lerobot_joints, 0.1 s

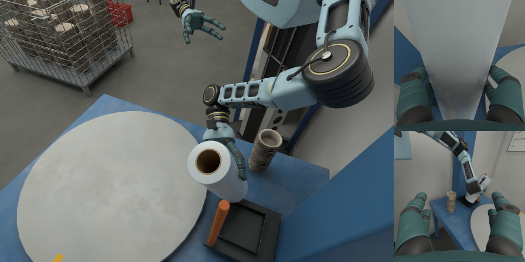R joints 45 71 -84 129 -14 33 145, 289 -20 334, -7 99 -7, 99 8 11, 112, tips 19 -66 131, 19 66 131, -19 66 131, -19 -66 131. L joints 71 53 -120 107 -164 110 32, 434 429 205, 35 88 -33, 82 -46 -35, 89, tips 19 50 132, 19 -56 134, -19 -55 134, -19 50 132. Torso joints 786. Camera 595 633 694, -25 -57 -78, -93 38 2
{"right_j1.pos": 44.7, "right_j2.pos": 70.5, "right_j3.pos": -84.3, "right_j4.pos": 129.1, "right_j5.pos": -14.0, "right_j6.pos": 32.9, "right_j7.pos": 145.3, "right_grip.pos": 100, "right_thumb_x.pos": 18.6, "right_thumb_y.pos": -65.8, "right_thumb_z.pos": 131.2, "right_index_x.pos": 18.6, "right_index_y.pos": 65.7, "right_index_z.pos": 131.2, "right_middle_x.pos": -18.6, "right_middle_y.pos": 65.7, "right_middle_z.pos": 131.2, "right_ring_x.pos": -18.6, "right_ring_y.pos": -65.7, "right_ring_z.pos": 131.2, "left_j1.pos": 71.4, "left_j2.pos": 53.2, "left_j3.pos": -119.6, "left_j4.pos": 107.5, "left_j5.pos": -164.1, "left_j6.pos": 110.1, "left_j7.pos": 31.6, "left_grip.pos": 80, "left_thumb_x.pos": 18.5, "left_thumb_y.pos": 49.8, "left_thumb_z.pos": 131.6, "left_index_x.pos": 18.6, "left_index_y.pos": -55.6, "left_index_z.pos": 133.6, "left_middle_x.pos": -18.6, "left_middle_y.pos": -55.0, "left_middle_z.pos": 134.0, "left_ring_x.pos": -18.6, "left_ring_y.pos": 50.3, "left_ring_z.pos": 131.7, "t1.pos": 785.6}

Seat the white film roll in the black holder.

{"right_j1.pos": 44.6, "right_j2.pos": 70.7, "right_j3.pos": -84.3, "right_j4.pos": 129.2, "right_j5.pos": -13.9, "right_j6.pos": 33.0, "right_j7.pos": 145.1, "right_grip.pos": 100, "right_thumb_x.pos": 18.6, "right_thumb_y.pos": -65.8, "right_thumb_z.pos": 131.2, "right_index_x.pos": 18.6, "right_index_y.pos": 65.7, "right_index_z.pos": 131.2, "right_middle_x.pos": -18.6, "right_middle_y.pos": 65.7, "right_middle_z.pos": 131.2, "right_ring_x.pos": -18.6, "right_ring_y.pos": -65.7, "right_ring_z.pos": 131.2, "left_j1.pos": 71.7, "left_j2.pos": 52.2, "left_j3.pos": -122.7, "left_j4.pos": 102.8, "left_j5.pos": -161.3, "left_j6.pos": 113.2, "left_j7.pos": 43.4, "left_grip.pos": 67, "left_thumb_x.pos": 18.7, "left_thumb_y.pos": 17.0, "left_thumb_z.pos": 128.4, "left_index_x.pos": 18.6, "left_index_y.pos": -5.5, "left_index_z.pos": 129.8, "left_middle_x.pos": -18.6, "left_middle_y.pos": -6.4, "left_middle_z.pos": 130.0, "left_ring_x.pos": -18.6, "left_ring_y.pos": -0.7, "left_ring_z.pos": 121.9, "t1.pos": 785.6}
